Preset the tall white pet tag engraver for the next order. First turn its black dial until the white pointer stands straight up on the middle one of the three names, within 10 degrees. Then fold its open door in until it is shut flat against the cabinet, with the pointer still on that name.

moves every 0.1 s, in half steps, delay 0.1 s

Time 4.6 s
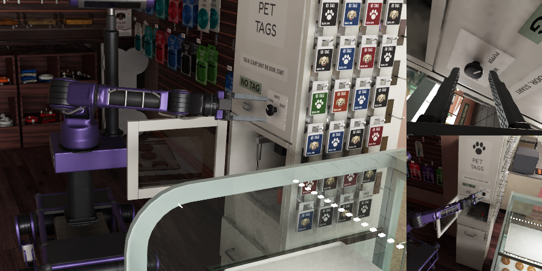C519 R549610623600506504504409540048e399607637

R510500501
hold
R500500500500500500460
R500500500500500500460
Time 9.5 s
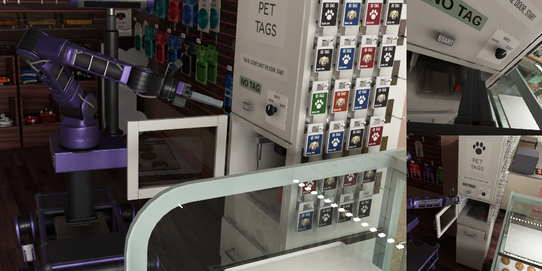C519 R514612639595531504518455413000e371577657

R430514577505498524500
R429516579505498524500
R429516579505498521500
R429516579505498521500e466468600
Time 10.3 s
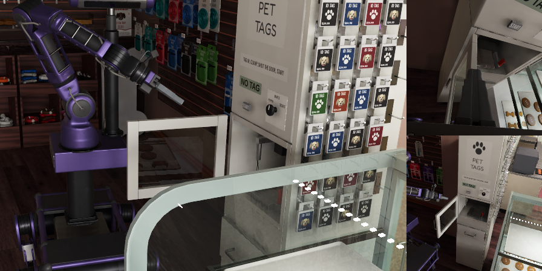C519 R483622671581558508532469410000e356557699

R477560525503500511500
R490558510503500508500
R496548502
R499530499500498503500
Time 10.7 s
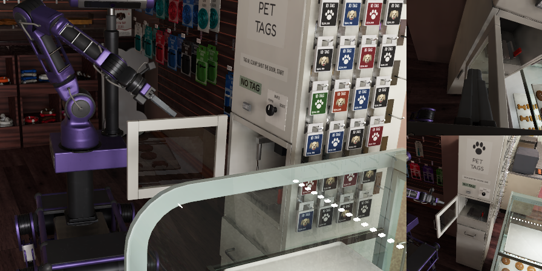C519 R478634675576564510534473410000e356557702

hold
hold
hold
R507500484
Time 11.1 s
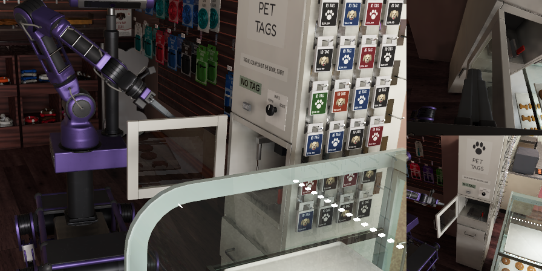C519 R478637675576565510535473410000e357557699

R512500470
R514500464
R512500464501500499500e515502473
R514500461e515506467
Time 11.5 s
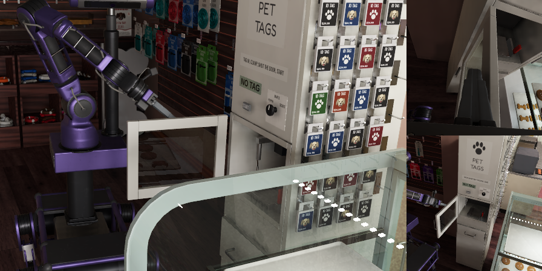C519 R481637669576565510535473410000e360556697

R518500454503502497500e519506465
R525500453503502497500e526506461
R531500447503502497500
R538500445504502496500
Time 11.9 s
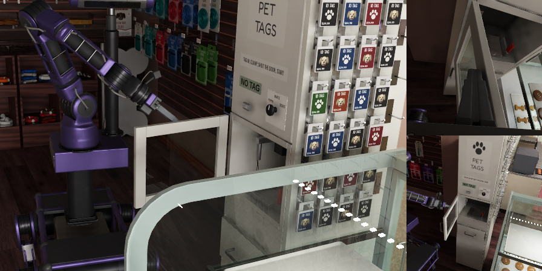C519 R485637659577563511534475409000e365558689

R544500448504502496500
R548500452504502496500
R554500457505502494500
R558500461507502496500
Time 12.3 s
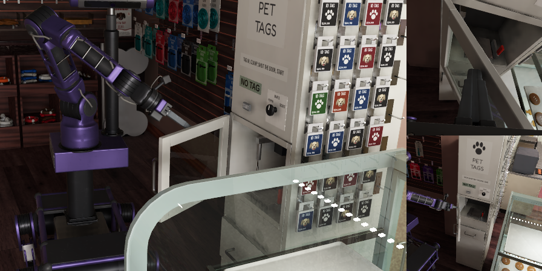C519 R496637648579560513532477408000e372561677

R560500466504500496500
R561500473505500494500
R564500478505502494500
R569500485505502494500
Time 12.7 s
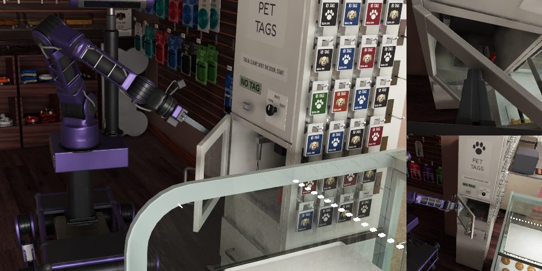C519 R509637641581556516531481407000e382567666

R569498491505502494500
R562500495505502494500
R558500502505500494500
R551500504504500496500
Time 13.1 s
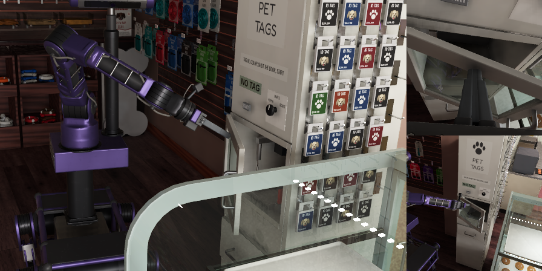C519 R524637640584552517530483406000e392573659

R545500507504500496500
R537498510504502496500
R533500509503502497500e515522484
R529500510503500497500e508530474
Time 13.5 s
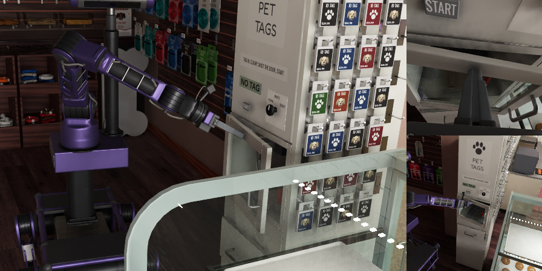C519 R534637641585549519529485405000e399577656

R523500508503500497500e503532473
R519500506e501530476
R516500507501500499500e501528479
R513498504e501524482
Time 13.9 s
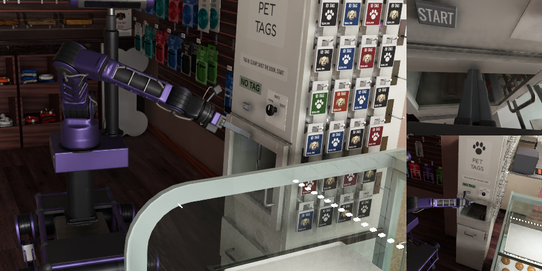C519 R539637643586547520529486405000e401584650

R510500504501498499500
hold
hold
R490494496499500499540
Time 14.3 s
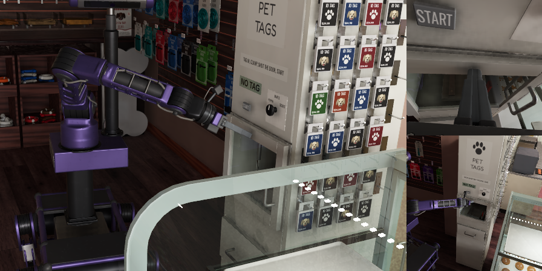C519 R539637643586547521530487406000e400588647

R467488488499500499540
R441484481500500500540
R428480474500500500540
R426480471500500500540
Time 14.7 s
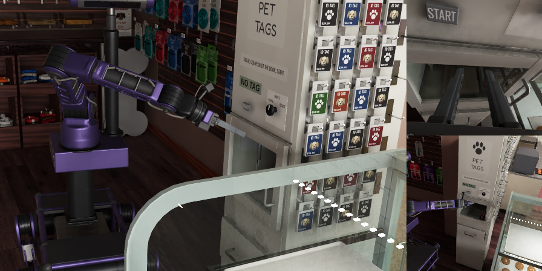C519 R530634640586547521530486406041e394586648

R430482475500500500532
R444486481
R463490487e465506500
R483496492e481508496
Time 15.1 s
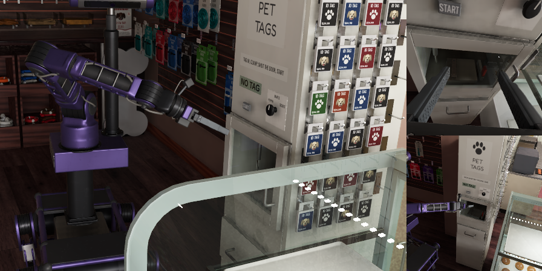C519 R517630635586546520529486405080e380584649

Re496504499
hold
hold
R500500500
hold
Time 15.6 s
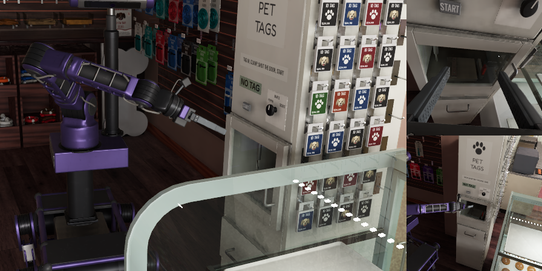C519 R515630635586547520530486406080e378585649

hold
R500502500
hold
hold
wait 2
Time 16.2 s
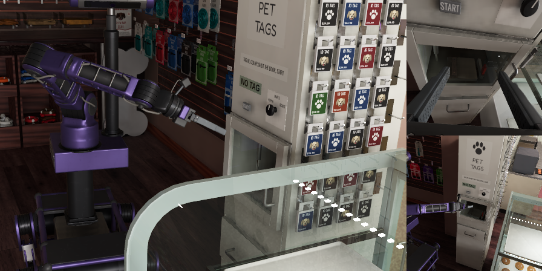C519 R515630635586547520530486406080e378585649

hold
hold
hold
hold
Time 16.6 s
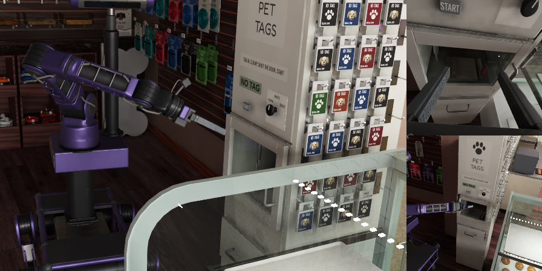C519 R515630635586547520530486406080e378585649

hold
hold
hold
hold
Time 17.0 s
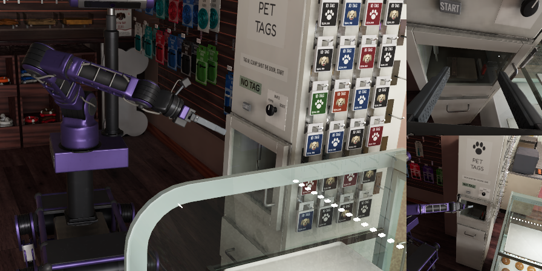C519 R515630635586547520530486406080e378585649

done
